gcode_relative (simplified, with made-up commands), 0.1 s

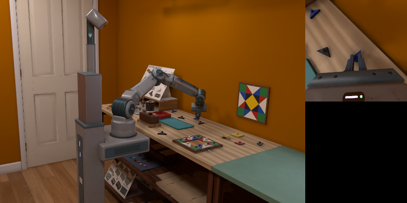R 761 139 36, 33 46 -83, 81 -59 0, 12. Base. Camera -696 -1499 604, 53 82 -21, 85 -53 2

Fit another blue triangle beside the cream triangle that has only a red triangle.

G91 G1 X-4.9 Y-7.4 Z8.9 A0.0 B0.0 C0.0 S0.0
